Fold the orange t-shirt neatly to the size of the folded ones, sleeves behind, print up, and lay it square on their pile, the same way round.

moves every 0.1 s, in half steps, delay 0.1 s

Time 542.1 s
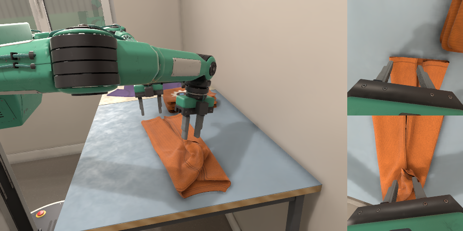C523 R507592415482598489585521549039e464516347 L471596480500600500599500516061e427524560

R523484477509524482500e485490468
R521486477506524484500
R521488477504522486500
R519490479504518486500
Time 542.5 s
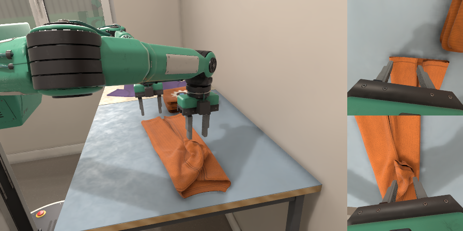C523 R512589410493600497594508533039e460514340 L471596480500600500599500516061e427524560

R517492480504516488500
R510494484504512492500
R506496490502506496500
R502498496500502498500
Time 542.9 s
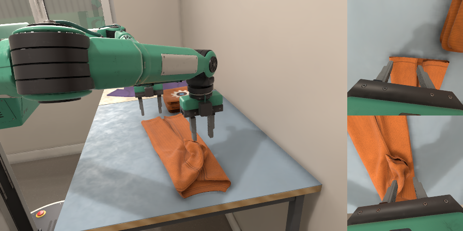C523 R515588406500600500597500523039e457514334 L471596480500600500599500516061e427524560

R500498500
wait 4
R496496502
hold
hold
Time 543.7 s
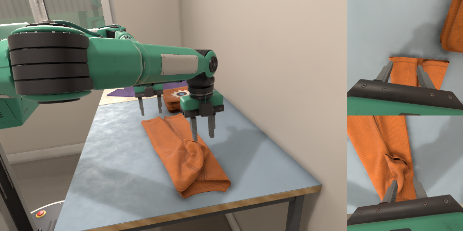C523 R515588406500600500597500523039e457514334 L471596480500600500599500516061e427524560

R498498502
hold
R498500502
R498504502
R498510502500500500503
R498520502
R498528504500502500504
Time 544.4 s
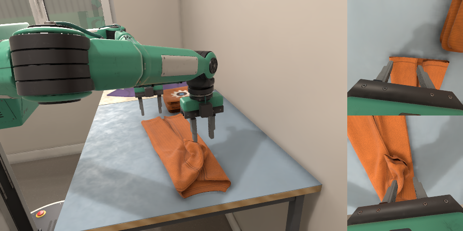C523 R516590406500600500597500523042e457515335 L471596480500600500599500516061e427524560

R496534504
R496536504
R498534504
R498532506500500500503
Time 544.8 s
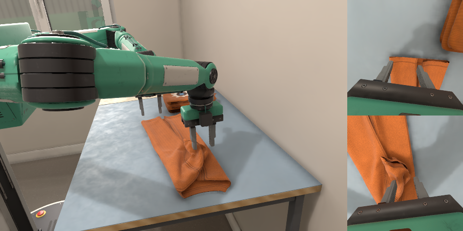C523 R515598407500600500598500522043e458519336 L471596480500600500599500516061e427524560

R498524504
R498514502
hold
R496500502
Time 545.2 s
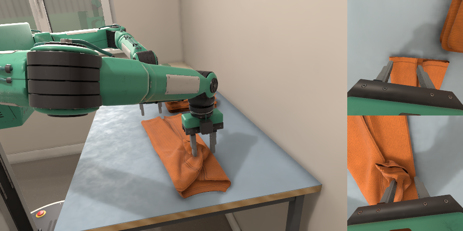C523 R515603407500600500598500522046e459520337 L471596480500600500599500516061e427524560

R498498502500500500491
hold
hold
hold
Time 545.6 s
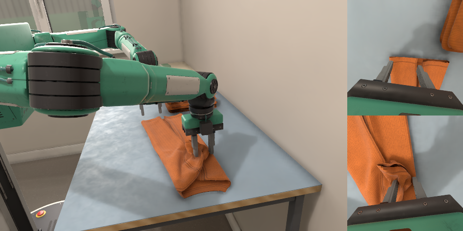C523 R515603407500600500598500522037e459521337 L471596480500600500599500516061e427524560

R500498500500500498490
hold
R498498502500500500500
R498496502
hold
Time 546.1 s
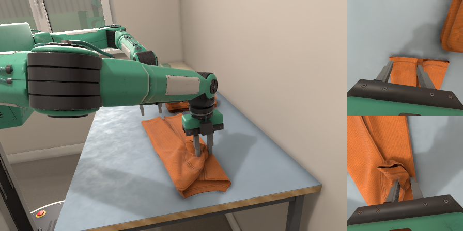C523 R516603408500600500598500522027e459521337 L471596480500600500599500516061e427524560

hold
R498498500500500500490
hold
R500498502
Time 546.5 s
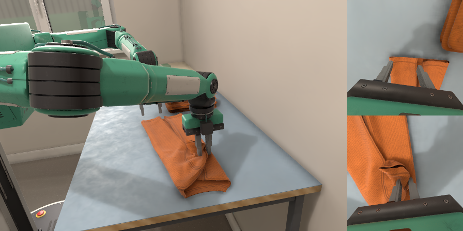C523 R516603407500600500598500522017e459521337 L471596480500600500599500516061e427524560

hold
hold
R498498500500500500492
hold
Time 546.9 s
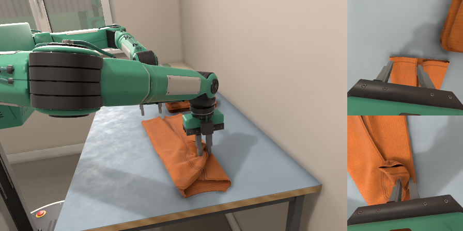C523 R516603408500600500598500522009e459521337 L471596480500600500599500516061e427524560

hold
hold
R500498502500500498495
Re504494508
R500498502500500500500
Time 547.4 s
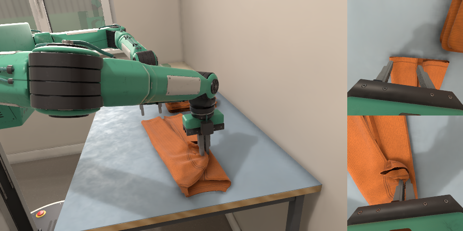C523 R516603408500600500598500522004e459520337 L471596480500600500599500516061e427524560

hold
R498496500
hold
hold
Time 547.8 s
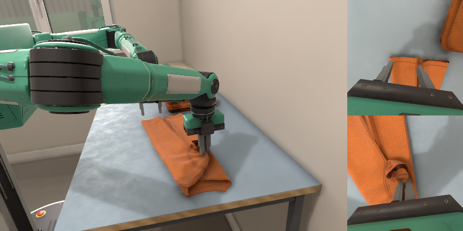C523 R516603408500600500598500522004e459520338 L471596480500600500599500516061e427524560

hold
R498488500
R496476498
R494466496
R492464496
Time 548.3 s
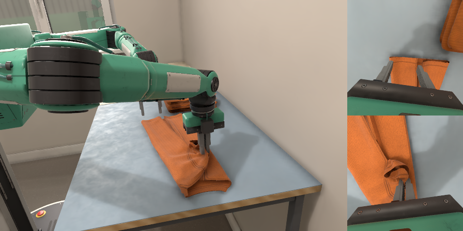C523 R516601407500600500598500522004e459519337 L471596480500600500599500516061e427524560

R490462494
R488458492
R486454490
R482456489
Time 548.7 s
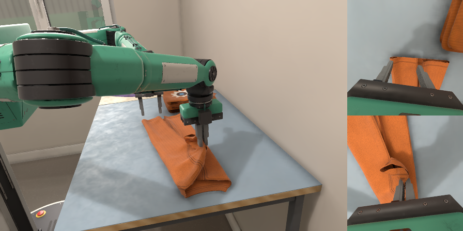C523 R514592405500600500598500522004e456515333 L471596480500600500599500516061e427524560

R478456487
R474458487
R472460485
R468464485
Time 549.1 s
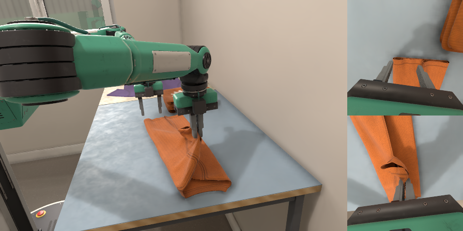C523 R511584403500600500598499522004e453512329 L471596480500600500599500516061e427524560

R464468483
R462472485e481486475
R462476485
R464478485
